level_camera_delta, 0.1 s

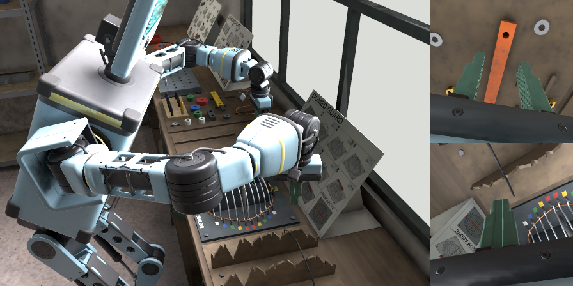R 175 688 845, 1 100 -1, -100 1 4, 0. L 142 796 1442, 0 100 0, -23 0 97, 40. Base. Camera 868, -2 52 85, 100 4 0

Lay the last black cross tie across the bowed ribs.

R500499495500499500500 L500500500 B500500500
